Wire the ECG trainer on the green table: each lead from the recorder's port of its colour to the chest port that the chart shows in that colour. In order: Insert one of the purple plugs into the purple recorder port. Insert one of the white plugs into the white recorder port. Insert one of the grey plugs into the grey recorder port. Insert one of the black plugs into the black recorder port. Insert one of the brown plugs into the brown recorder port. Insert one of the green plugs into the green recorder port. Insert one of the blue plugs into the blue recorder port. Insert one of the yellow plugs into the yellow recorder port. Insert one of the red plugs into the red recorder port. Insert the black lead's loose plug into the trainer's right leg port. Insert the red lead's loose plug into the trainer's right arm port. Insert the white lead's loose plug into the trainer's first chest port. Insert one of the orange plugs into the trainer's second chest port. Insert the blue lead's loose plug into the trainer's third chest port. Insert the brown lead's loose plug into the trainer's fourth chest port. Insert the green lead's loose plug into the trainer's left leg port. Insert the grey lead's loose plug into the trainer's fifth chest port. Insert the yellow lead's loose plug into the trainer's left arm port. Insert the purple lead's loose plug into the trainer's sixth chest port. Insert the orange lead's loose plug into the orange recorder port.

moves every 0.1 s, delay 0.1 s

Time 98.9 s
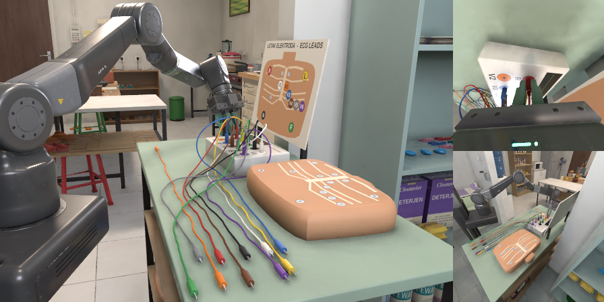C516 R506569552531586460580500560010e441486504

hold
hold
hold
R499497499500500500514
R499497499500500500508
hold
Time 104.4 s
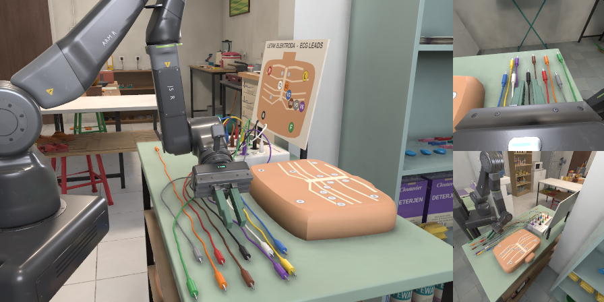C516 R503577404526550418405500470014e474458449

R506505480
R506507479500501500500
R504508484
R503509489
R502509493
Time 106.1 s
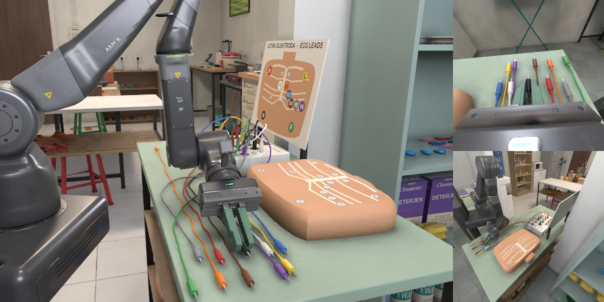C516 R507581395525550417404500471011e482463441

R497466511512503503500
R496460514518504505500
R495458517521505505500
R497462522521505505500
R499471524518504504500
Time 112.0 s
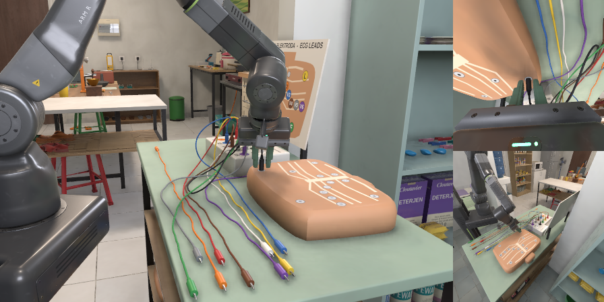C516 R520568467502587550400500505019e462442432

hold
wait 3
R499488493
R498475485499500500500
R494467476493498500500
R490466469484496500500
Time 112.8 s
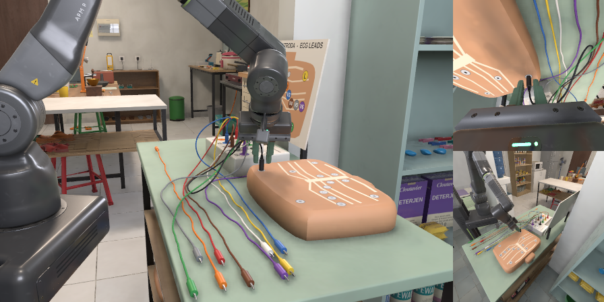C516 R520563464502587549400500505019e459439430

R485471463476495501500
R480480458470494501495
R477491454467493499500
R475499452467492498500
R475504452467493498500
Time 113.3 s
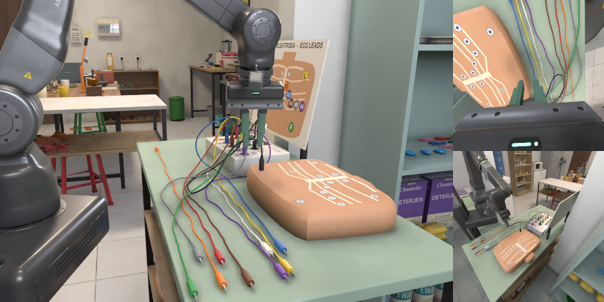C516 R511551442500600507400500495014e442431429

R475508452466493497500
R476512453466493495500
R477516454467492495500
R480523456468492494500
R483530461469493493500
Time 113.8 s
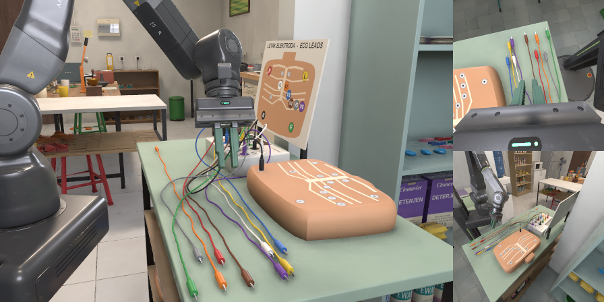C516 R499556416509585448402500482014e442432434

R488533470472494493500
R493533479477494494500
R497530486486496496500
R499525490494498498500
R499514494
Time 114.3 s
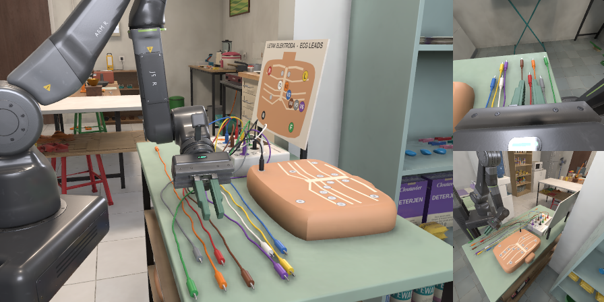C516 R494573401525552418404500471014e469453448

hold
hold
hold
R502502491
R504505482500501500500
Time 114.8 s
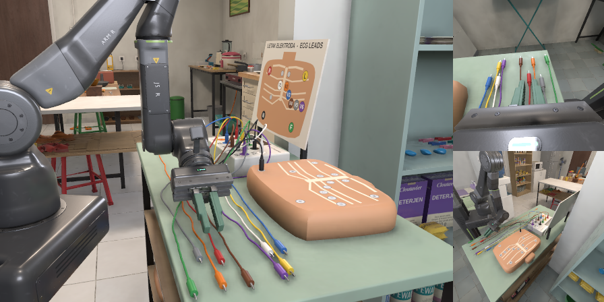C516 R494577399525550417404500471014e473457449

R504507481
R503508486
R502508490
R501508493
R500508497
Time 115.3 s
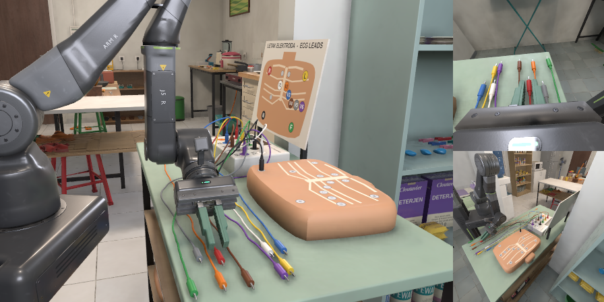C516 R496581391525550417404500471014e481461441

R499507499500500500486
hold
hold
hold
hold
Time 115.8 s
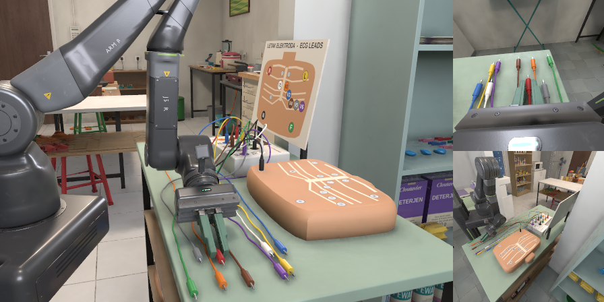C516 R496583390524550417404500471011e483464440

hold
R499490503
R498479506501500500500
R496471509505501501500
R496466512509502502500
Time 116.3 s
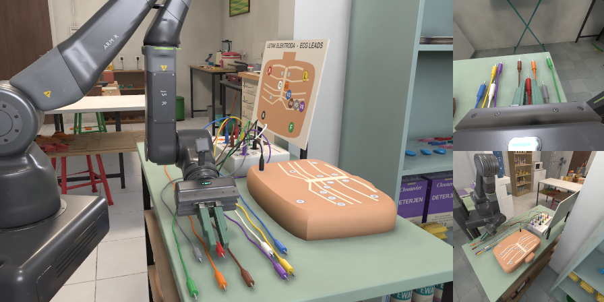C516 R496579392524551417404500471011e479459440

R496461515513503503500
R496458518515504504500
R500464522515504504500
R505473524513503503500
R505486516507502502500
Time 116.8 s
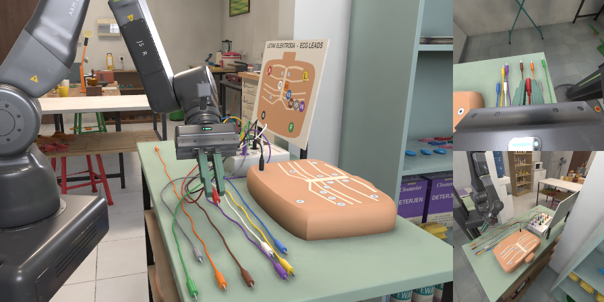C516 R495559401517571431403500477011e449435434

R501495506
R500499500500500500500
hold
R500499502501500500500
R510492518508502501500
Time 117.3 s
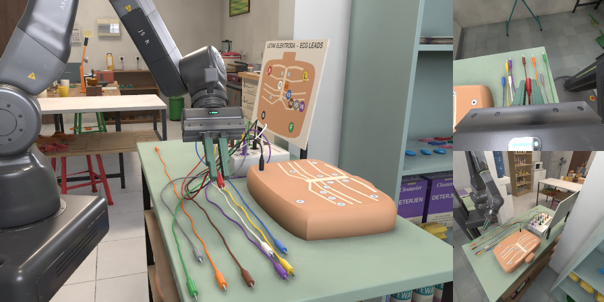C516 R496555405514575436402500478011e444432433

R522486536516504503500
R532485548522505504500
R538486553525505504500
R542488555527505503500
R543491555527506503500
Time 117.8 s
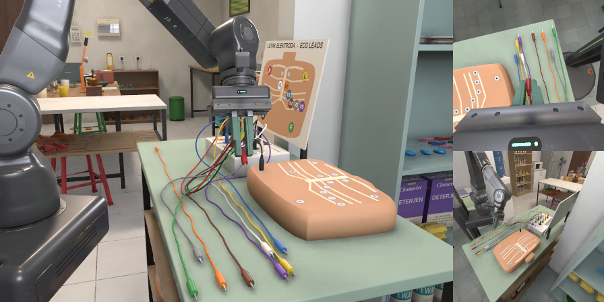C516 R509549425506592461401500485011e442431432

R544493555528506503500
R545495555528506502500
R545499554529506501500
R545503554529506500500
R544509552528507499500
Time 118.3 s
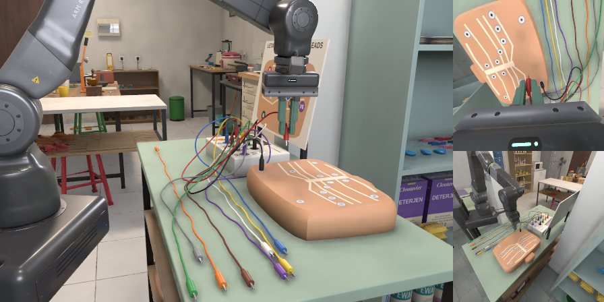C516 R534546456499599512400499496011e456439435

R540515549527506499500
R532522539519505499500
R523526528510503499500
R512528518505501500500
R505526509
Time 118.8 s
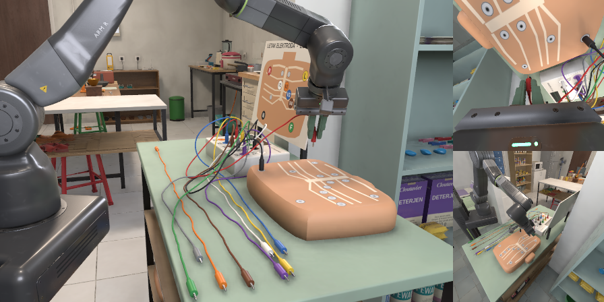C516 R554555480502587549400500504011e474453438

R501516502500501500500
hold
hold
R499500499
hold
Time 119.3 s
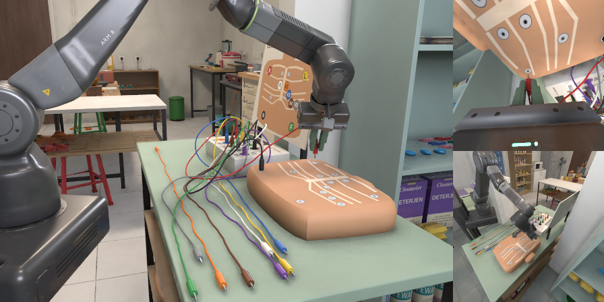C516 R555562483502586550400500505011e478458440

hold
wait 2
R499503500
R499506500
R499508500
R499507499
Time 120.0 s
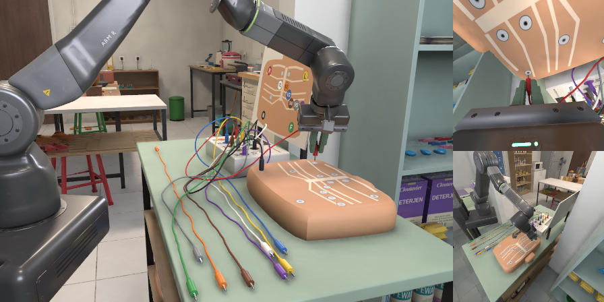C516 R555564483502587550400500505011e478459440

R499509499
R499511499
R499512500
R499511500
hold
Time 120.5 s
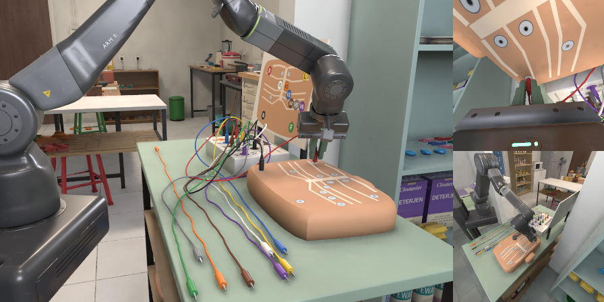C516 R555568482502586551400500505011e480461441

hold
R499502500
R499498500
R499497500
hold
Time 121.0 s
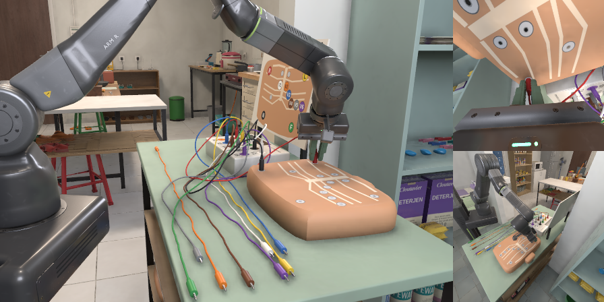C516 R555569483502587550400500505011e480461441

hold
R499497499500500500514
R499497499500500500508
hold
hold
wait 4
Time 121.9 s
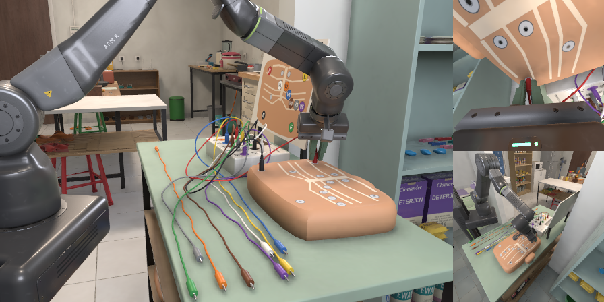C516 R555568483502587549400500505018e480461441

hold
hold
hold
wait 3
R498488493
R497476485
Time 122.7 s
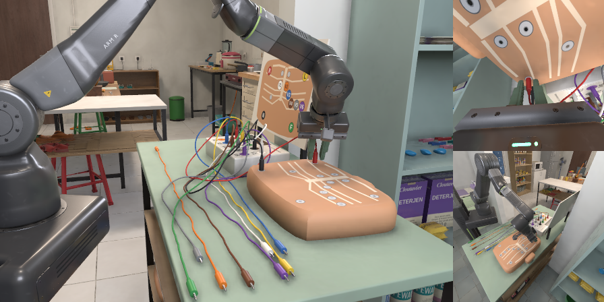C516 R555568482502587550400500505019e480460441

R493467476494498500500
R488465468487496500500
R478470458479494500500
R468480449472493500496
R462491444469492499500
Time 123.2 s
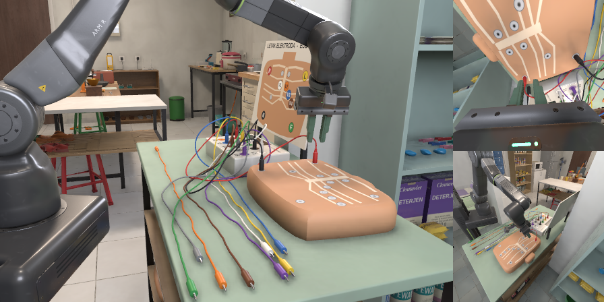C516 R550553467500594533400500500019e470449436

R460500443468491499500
R460506442468492498506
R461509443468492496500
R462512444469491495500
R464517446469491495500
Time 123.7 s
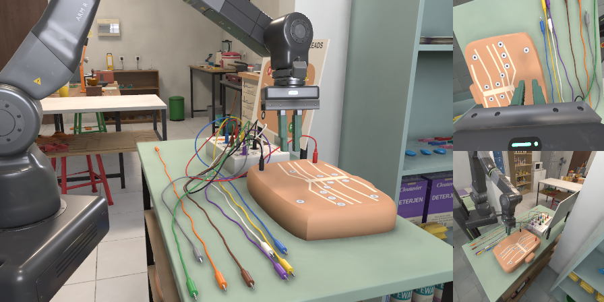C516 R530553436504597476401500485015e456439436

R469524449470492494500
R475530455473493493500
R482532467477494494500
R489532477482494495500
R494529485490496497500
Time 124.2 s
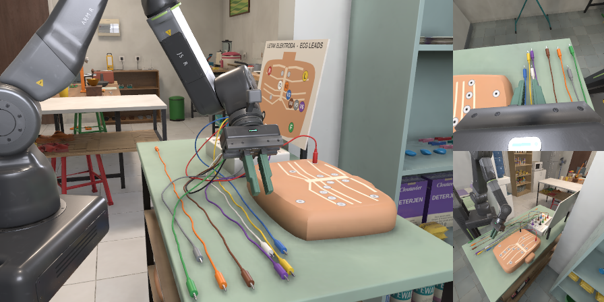C516 R515567410520572433404500471015e462444440

R497524490496499498500
R499514495499500499500
hold
hold
hold
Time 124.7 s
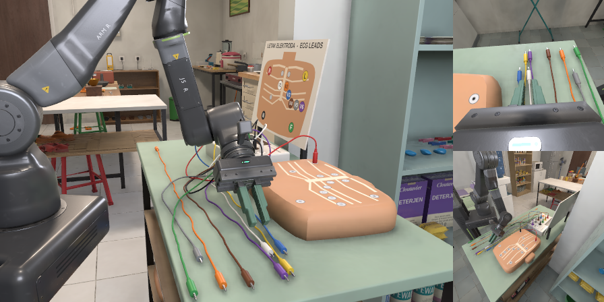C516 R514577406525564427405500468015e472453442

R502502491
R504505482
R504507481
R503507486
R502508491
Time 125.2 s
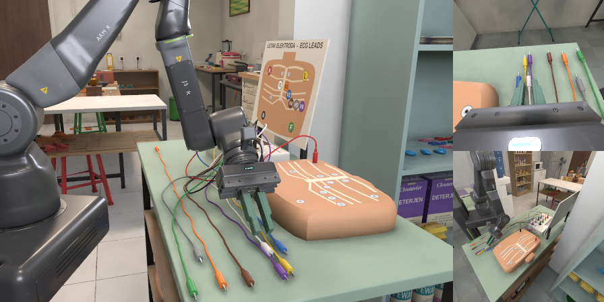C516 R516579400524565428405500468015e476455438

R501508495
R500507497
R500506498500501500486
hold
R499501500
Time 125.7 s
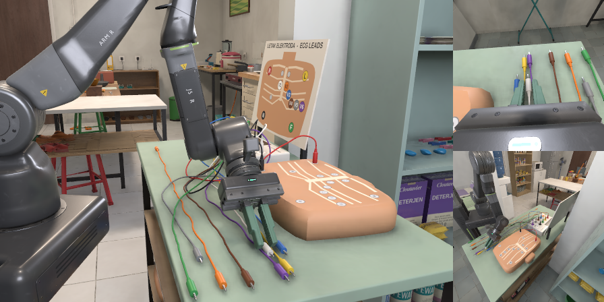C516 R517584397524564427405500468015e480458436

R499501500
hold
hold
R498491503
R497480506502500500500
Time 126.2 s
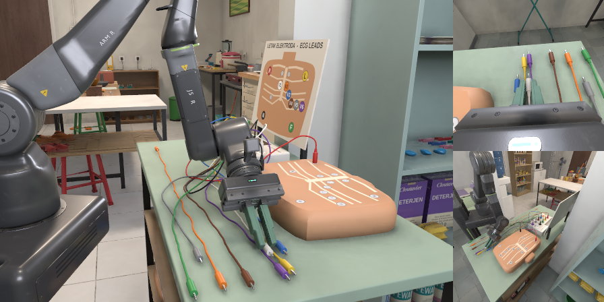C516 R517583397524564427405500469011e480458436

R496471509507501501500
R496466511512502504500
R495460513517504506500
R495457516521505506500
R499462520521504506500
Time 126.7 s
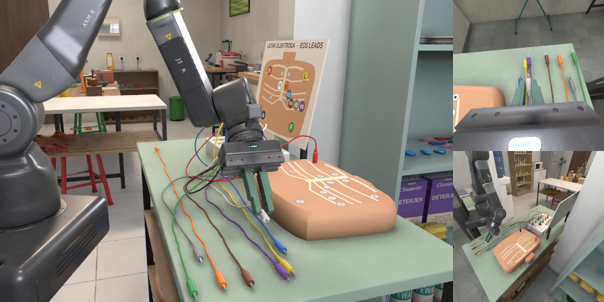C516 R515568402518577439404500472012e462442433

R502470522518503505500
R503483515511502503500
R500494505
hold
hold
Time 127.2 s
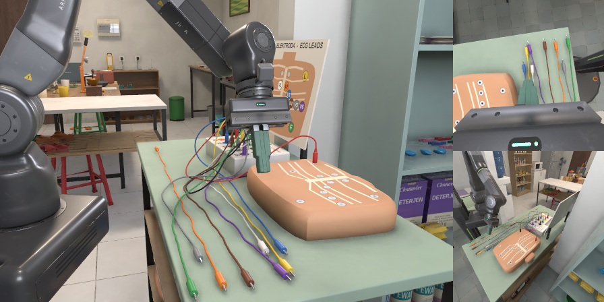C516 R515554410510591461403500476000e448433428

hold
hold
R497511500493499498514
R495523500486497497500
R495531501482496496500
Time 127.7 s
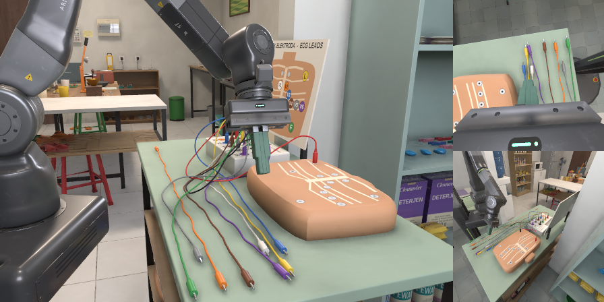C516 R515556410511589457403500476000e450434429

R495532501481495494500
R495529501485495495500
R496523501490497496500
R497513500495499497500
hold
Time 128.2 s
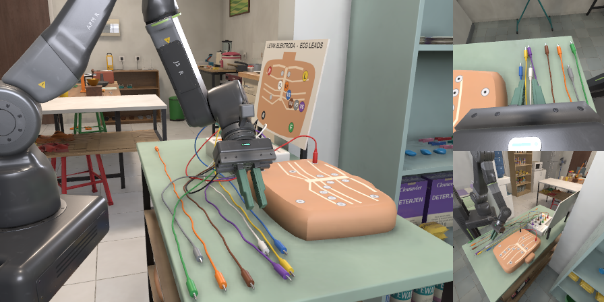C516 R513572411522572434405500468014e465447441

hold
hold
R500500500
hold
R499500498
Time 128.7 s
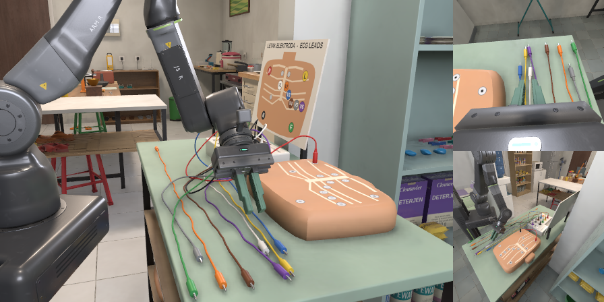C516 R513573410523571433405500468014e466448442

R501504489500503500500
R503509481500506500500
R504511480500506500500
R503511483500505500500
R502510487
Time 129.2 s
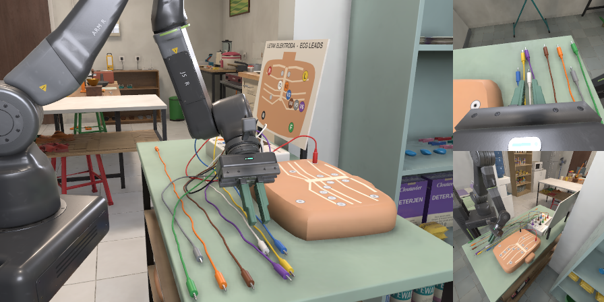C516 R514577404518571432403500475014e471451439

R501510490
R500509493
R500508495
R500507497
R500506499500500500486
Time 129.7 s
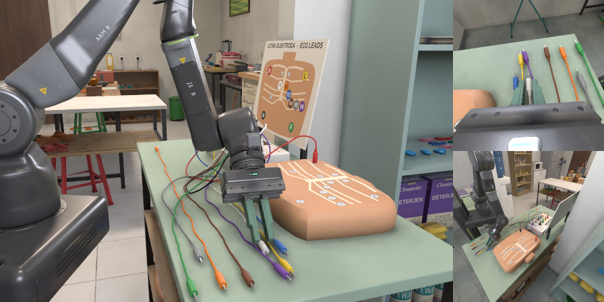C516 R515582399516571431403500477014e477455436

R499503500
hold
hold
hold
hold
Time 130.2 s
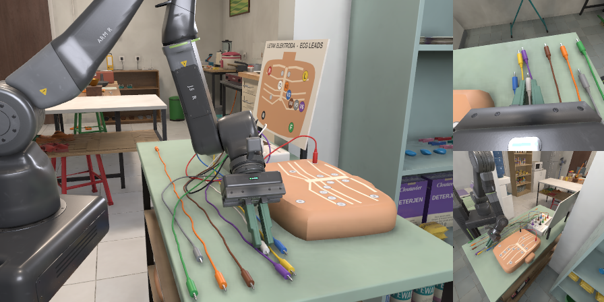C516 R515584398516571431403500477011e478456436

R499491503
R498480506501500500500
R497471509506501501500
R497466511513502503500
R496460514518503504500
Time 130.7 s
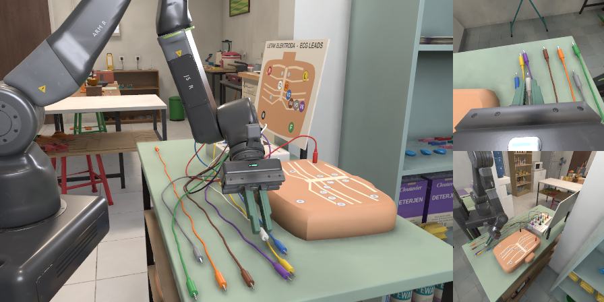C516 R515576401516574434403500477011e471450435

R496457517522503505500
R500461521522503504500
R504469522519502504500
R503483515511501503500
R501494505504501501500
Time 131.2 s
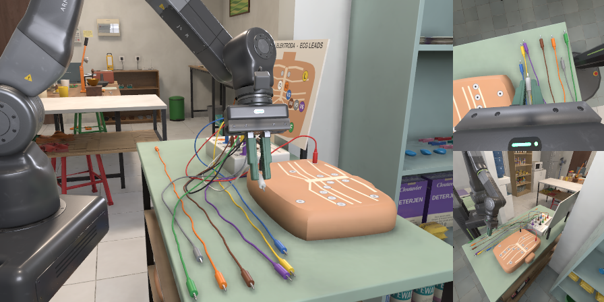C516 R515556411507593465402500482011e449434427

hold
hold
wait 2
R498500500
hold
hold
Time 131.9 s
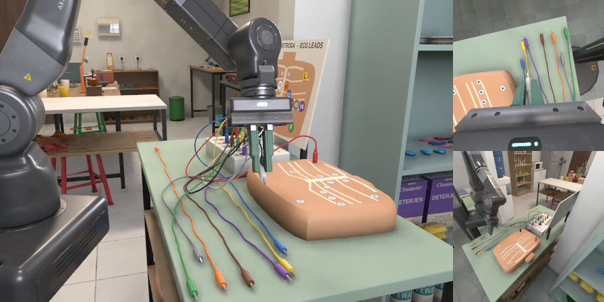C516 R515555412505595468402500483011e448433427

hold
R509491515511501502500
R520483531522503503500
R528483538527504504500
R531486540529503504500
